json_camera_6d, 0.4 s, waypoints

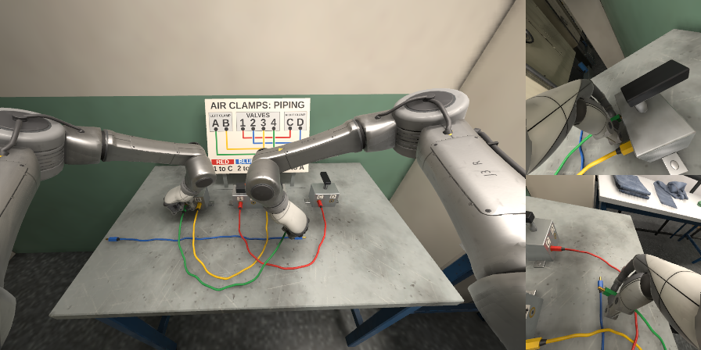R 77 162 578, -12 53 84, 86 48 -18, 0, tips 18 40 121, 20 63 122, 7 49 68, -11 46 60. L -296 132 700, -1 71 71, 100 -5 7, 0, tips 18 -39 122, 19 -62 123, 7 -48 68, -11 -47 61. Base. Camera 578, 0 -78 -63
{"right": {"position": [0.077, 0.162, 0.578], "rotation": [0.494, -0.705, 0.510, 0.861, 0.477, -0.175], "gripper": 0.000, "thumb": [0.018, 0.040, 0.121], "index": [0.020, 0.063, 0.122], "middle": [0.007, 0.049, 0.068], "ring": [-0.011, 0.046, 0.060]}, "left": {"position": [-0.296, 0.132, 0.700], "rotation": [-0.082, -0.705, 0.704, 0.997, -0.049, 0.067], "gripper": 0.000, "thumb": [0.018, -0.039, 0.122], "index": [0.019, -0.062, 0.123], "middle": [0.007, -0.048, 0.068], "ring": [-0.011, -0.047, 0.061]}, "base": [0.000, 0.000, 0.000]}

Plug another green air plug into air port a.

{"right": {"position": [0.077, 0.162, 0.578], "rotation": [0.495, -0.703, 0.510, 0.861, 0.478, -0.176], "gripper": 0.000, "thumb": [0.021, 0.064, 0.109], "index": [0.024, 0.039, 0.107], "middle": [0.007, 0.048, 0.069], "ring": [-0.011, 0.047, 0.060]}, "left": {"position": [-0.296, 0.129, 0.703], "rotation": [-0.081, -0.708, 0.702, 0.997, -0.049, 0.066], "gripper": 0.000, "thumb": [0.020, -0.067, 0.107], "index": [0.025, -0.036, 0.105], "middle": [0.007, -0.048, 0.068], "ring": [-0.011, -0.046, 0.061]}, "base": [0.001, -0.001, 0.000]}
